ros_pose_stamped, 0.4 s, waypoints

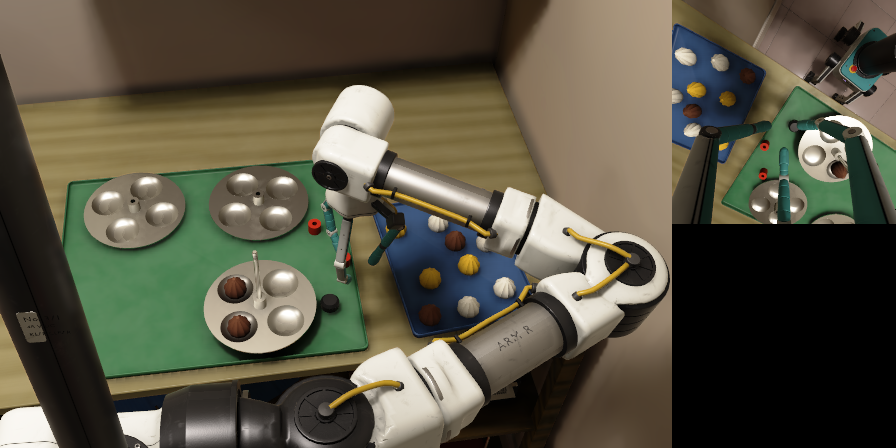R 463 -279 132, 0 0 -100, -9 100 0, 45, tips 0 -28 199, 25 15 200, -25 14 200. Base. Camera -328 -182 1164, 64 -6 -76, -8 -100 1
pose: {position: {x: 0.4632, y: -0.2791, z: 0.1322}, orientation: {x: -0.047, y: 0.999, z: 0.000, w: 0.000}}
gripper: {position: 0.0447}
thumb: {thumb_x: 0.0000, thumb_y: -0.0284, thumb_z: 0.1993}
index: {index_x: 0.0255, index_y: 0.0147, index_z: 0.1997}
middle: {middle_x: -0.0247, middle_y: 0.0142, middle_z: 0.1997}
base: {forward: 0.0000, left: 0.0000, turn_left: 0.000}

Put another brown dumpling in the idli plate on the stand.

pose: {position: {x: 0.4315, y: -0.4024, z: 0.0574}, orientation: {x: -0.047, y: 0.999, z: 0.000, w: 0.000}}
gripper: {position: 0.0445}
thumb: {thumb_x: 0.0000, thumb_y: -0.0281, thumb_z: 0.1993}
index: {index_x: 0.0258, index_y: 0.0150, index_z: 0.1997}
middle: {middle_x: -0.0251, middle_y: 0.0143, middle_z: 0.1996}
base: {forward: 0.0000, left: -0.0001, turn_left: 0.000}
